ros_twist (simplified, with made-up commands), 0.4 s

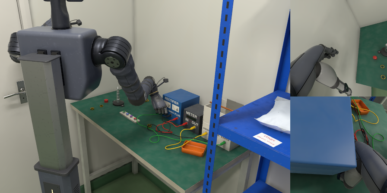R 550 -318 29, 30 -15 -94, -78 -60 -16, 0, tips 9 38 104, 19 56 108, 6 45 62, -10 43 56, -22 42 51. L 556 255 405, 0 0 -100, -100 0 0, 96, tips 15 12 123, 21 -106 124, 4 -106 125, -13 -107 122, -28 -104 102. Base. Camera -917 -641 785, 88 27 -39, 29 -96 0

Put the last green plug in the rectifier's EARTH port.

right_twist: {linear: {x: -0.028, y: 0.019, z: 0.000}, angular: {x: -0.03, y: -0.06, z: 0.32}}
right_gripper: {position: 0.000}
right_thumb: {thumb_x: 0.000, thumb_y: 0.000, thumb_z: 0.000}
right_index: {index_x: 0.000, index_y: 0.000, index_z: 0.000}
right_middle: {middle_x: 0.000, middle_y: 0.000, middle_z: 0.000}
right_ring: {ring_x: 0.000, ring_y: 0.000, ring_z: 0.000}
right_little: {little_x: 0.000, little_y: 0.000, little_z: 0.000}
left_twist: {linear: {x: 0.000, y: 0.000, z: 0.000}, angular: {x: 0.00, y: 0.00, z: 0.00}}
left_gripper: {position: 0.096}
left_thumb: {thumb_x: 0.000, thumb_y: 0.000, thumb_z: 0.000}
left_index: {index_x: 0.000, index_y: 0.000, index_z: 0.000}
left_middle: {middle_x: 0.000, middle_y: 0.000, middle_z: 0.000}
left_ring: {ring_x: 0.000, ring_y: 0.000, ring_z: 0.000}
left_little: {little_x: 0.000, little_y: 0.000, little_z: 0.000}
cmd_vel: {linear: {x: 0.001, y: 0.000}, angular: {z: 0.000}}
